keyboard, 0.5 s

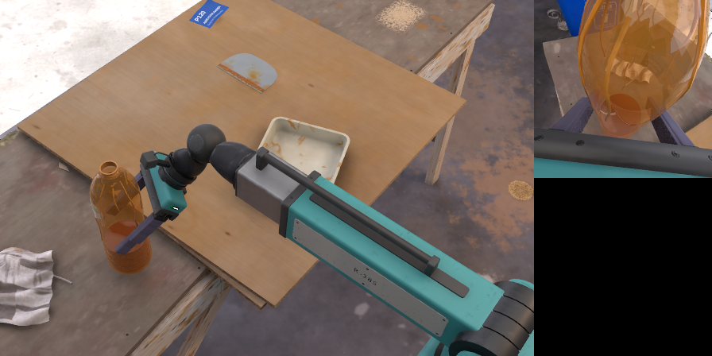R -276 1186 833, -68 70 -23, -32 0 95, 88. Camera 1343, 1 77 63, 100 -2 0

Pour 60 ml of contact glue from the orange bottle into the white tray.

> d9 r32 w17 x4
